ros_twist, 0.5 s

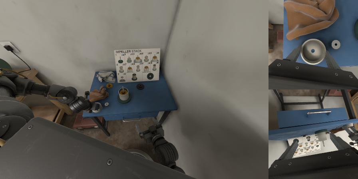R 346 19 870, 67 57 -47, -65 76 0, 110. L 366 419 819, 42 8 -91, 18 -98 0, 76. Base. Head 18 50. Camera 123 24 1457, 61 20 -77, 31 -95 0

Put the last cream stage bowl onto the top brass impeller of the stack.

right_twist: {linear: {x: 0.000, y: 0.000, z: 0.000}, angular: {x: 0.00, y: 0.00, z: 0.00}}
right_gripper: {position: 0.110}
left_twist: {linear: {x: 0.000, y: 0.001, z: 0.002}, angular: {x: 0.00, y: 0.00, z: 0.00}}
left_gripper: {position: 0.069}
cmd_vel: {linear: {x: 0.000, y: 0.000}, angular: {z: 0.000}}
head: {pan: 0.00, tilt: 0.00}
